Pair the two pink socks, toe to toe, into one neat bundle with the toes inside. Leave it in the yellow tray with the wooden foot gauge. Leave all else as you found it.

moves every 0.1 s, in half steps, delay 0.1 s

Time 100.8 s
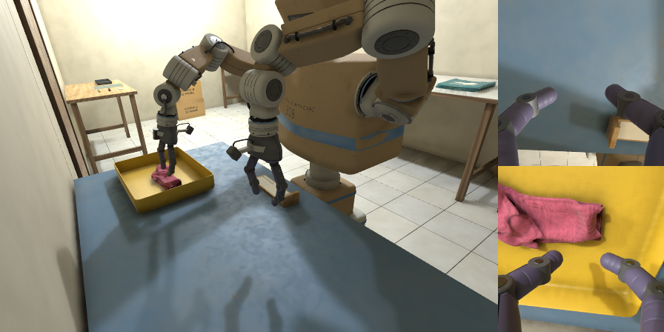C526 R427595446481598496558508419030t500477646i500524647e469513496 L504583381500600500438500579046t500531646i500469646e553498360

R450504520494488497500t500505500i500495500e486540498
R450506520494488497500t500505500i500495500e493542489
R456512517496488496500t500505499i500495498
R466516516496490498500t500510496i500486494
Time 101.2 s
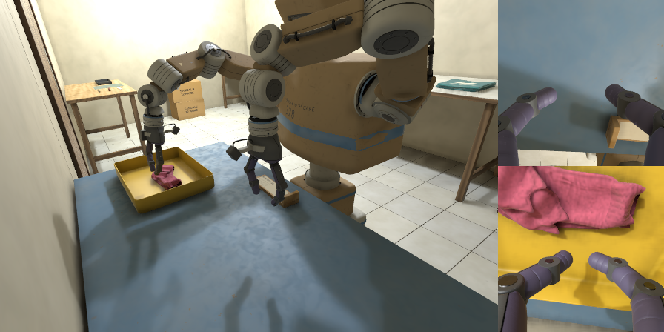C526 R416597450485599491565503424013t500485646i500515647e466519496 L504583381500600500438500579046t500531646i500469646e553498360

R475526513496494498500t500504498i500495498
R485532512t500506498i500491497
R493534507t500496502i500506503
R499530508
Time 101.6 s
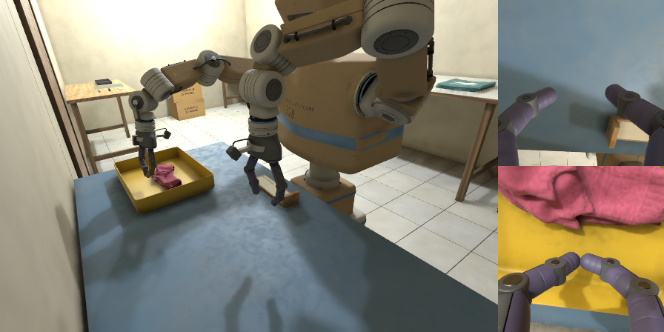C526 R410602452488599488569500427000t500491644i500506644e465526495 L504583381500600500438500579046t500531646i500469646e553498360

R505524511
R510512519
R515504523e487500526
R515498523e487500526
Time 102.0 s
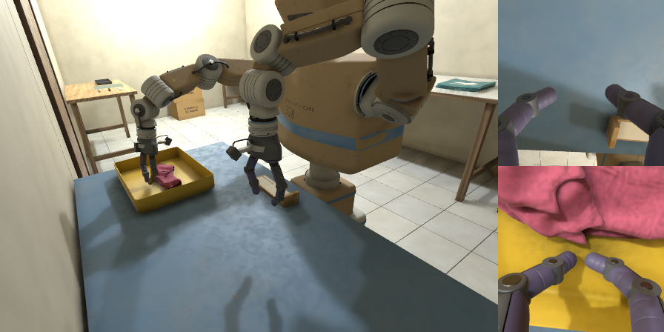C526 R410607453487598488569500427007t500488646i500512646e463528498 L504583381500600500438500579046t500531646i500469646e553498360

R517496524e487496530
R517494524
R516492520
R514488517
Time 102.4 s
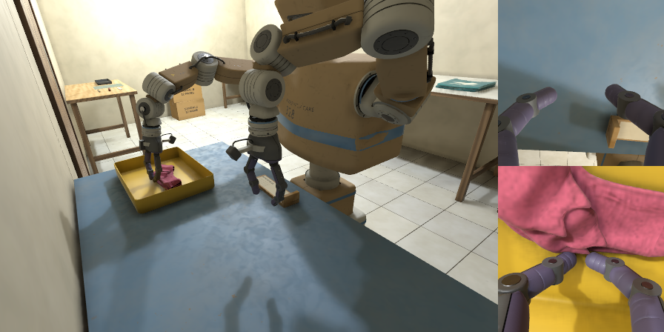C526 R412607457487598488569500427007t500488646i500512646e459526505 L504583381500600500438500579046t500531646i500469646e553498360

R509472509
R504454500
R500446496
R500452496
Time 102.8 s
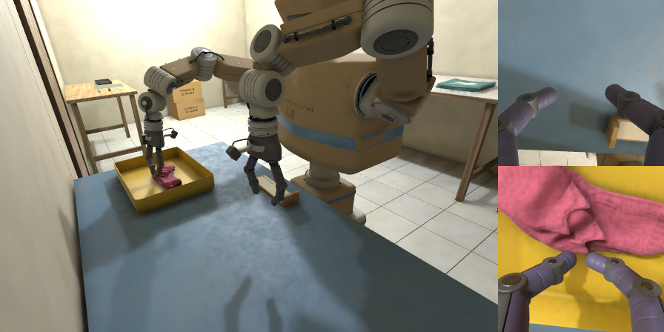C526 R414602459487598488569500427007t500488646i500512646e459522508 L504583381500600500438500579046t500531646i500469646e553498360

R502470498
hold
hold
hold
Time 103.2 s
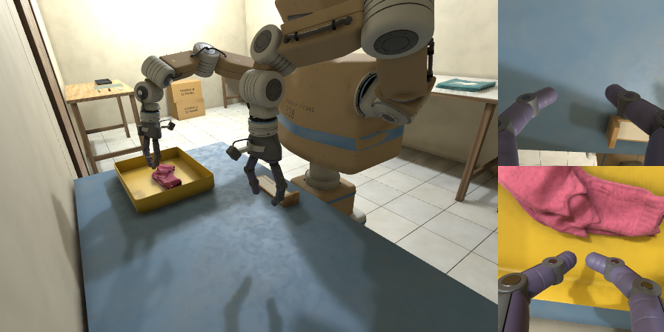C526 R413595458487598488569500427007t500488646i500512646e461519506 L504583381500600500438500579046t500531646i500469646e553498360

hold
R504498504
hold
R504498504
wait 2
R506500499500492500500
R508502495500486500500
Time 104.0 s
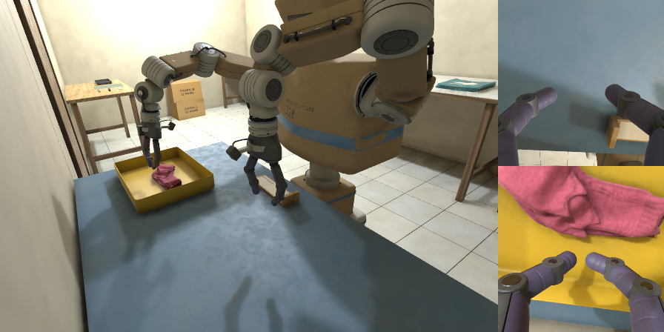C526 R413596458487598488569500427007t500488646i500512646e461519506 L504583381500600500438500579046t500531646i500469646e553498360

R509504493500480500500
R509504493500478500500
R507506491500476500500
R507506491500476500500
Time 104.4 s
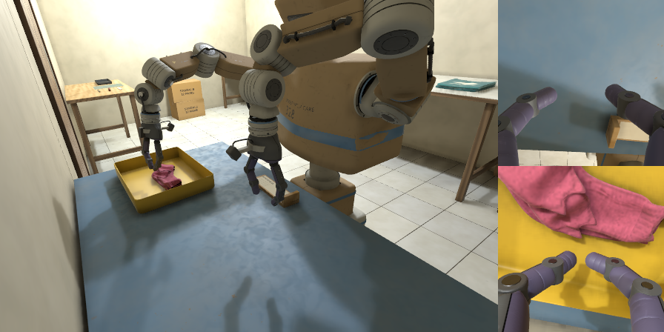C526 R414597456489599487578500437007t500488646i500512646e461519505 L504583381500600500438500579046t500531646i500469646e553498360

R509504491500478500500
R509504491500478500500
R509504491500476500500
R507506491498476500500
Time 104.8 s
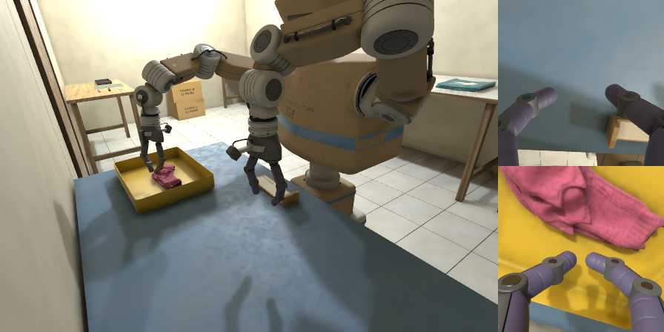C526 R415598454492599485587500451007t500488646i500512646e462520503 L504583381500600500438500579046t500531646i500469646e553498360

R507518493498482502500
R508530497500488500500
R506534501
R505530506
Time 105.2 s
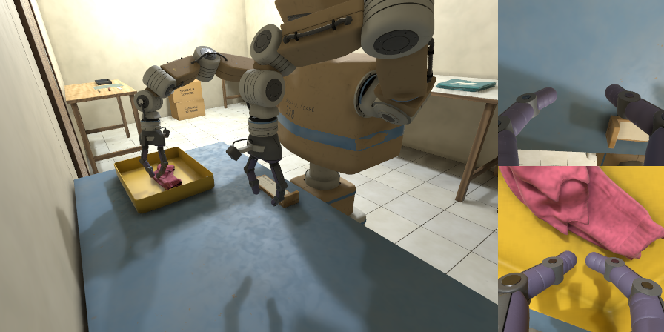C526 R416603452494599484593500463007t500488646i500512646e462523502 L504583381500600500438500579046t500531646i500469646e553498360

R505518513
R506504521
R507496525
R507494525
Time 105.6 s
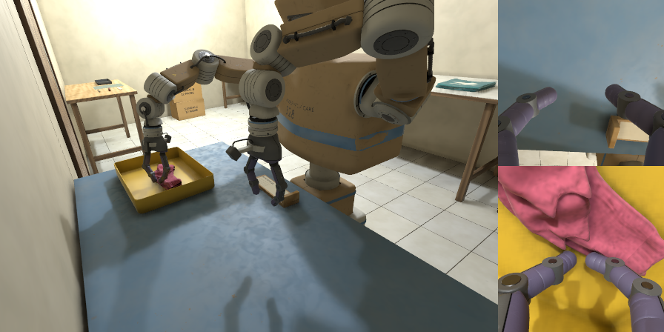C526 R417607454494599484593500463007t500488646i500512646e460524504 L504583381500600500438500579046t500531646i500469646e553498360

R507496525
R507496525
R507496523
R507496523
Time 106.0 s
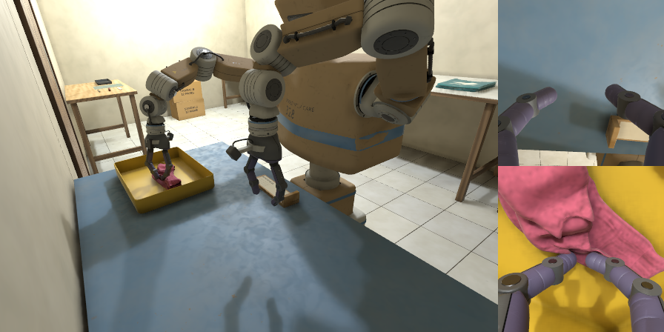C526 R418607458494599484593500463007t500488646i500512646e458522511 L504583381500600500438500579046t500531646i500469646e553498360

R506494519500502500500
R505490513500504500500
R506484501500508500500
R505476491500514500500
